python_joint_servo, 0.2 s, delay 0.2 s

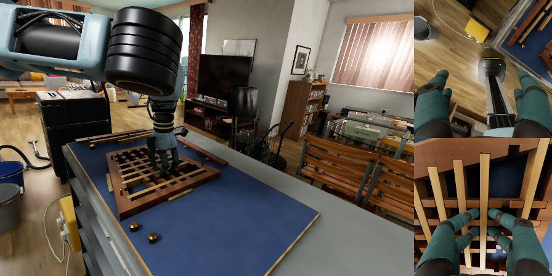R joints 35 91 -58 116 -99 69 -32, 359 -412 36, 0 0 -100, -52 -85 0, 13, tips 19 -13 131, 19 16 130, -19 15 131, -19 -14 130. L joints 118 47 -93 115 -65 98 -20, 385 143 308, 0 0 -100, 0 -100 0, 112, tips 19 66 131, 19 -66 131, -19 -66 131, -19 66 131. Torso joints 749. Base. Camera -172 -666 372, 91 21 -35, 25 -97 8
right.servo_j([0.616, 1.596, -1.015, 2.020, -1.736, 1.207, -0.557])
right.gripper.move(0.013)
right.move_thumb(0.019, -0.013, 0.131)
right.move_index(0.019, 0.016, 0.130)
right.move_middle(-0.019, 0.015, 0.131)
right.move_ring(-0.019, -0.014, 0.130)
left.servo_j([2.067, 0.814, -1.619, 2.005, -1.129, 1.710, -0.357])
left.gripper.move(0.112)
left.move_thumb(0.019, 0.066, 0.131)
left.move_index(0.019, -0.066, 0.131)
left.move_middle(-0.019, -0.066, 0.131)
left.move_ring(-0.019, 0.066, 0.131)
torso.move(0.749)
base.move(0.000, 0.000, 0.000)

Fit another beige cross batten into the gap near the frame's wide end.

right.servo_j([0.665, 1.593, -0.955, 2.047, -1.695, 1.308, -0.541])
right.gripper.move(0.016)
right.move_thumb(0.019, -0.015, 0.131)
right.move_index(0.019, 0.016, 0.131)
right.move_middle(-0.019, 0.016, 0.131)
right.move_ring(-0.019, -0.016, 0.131)
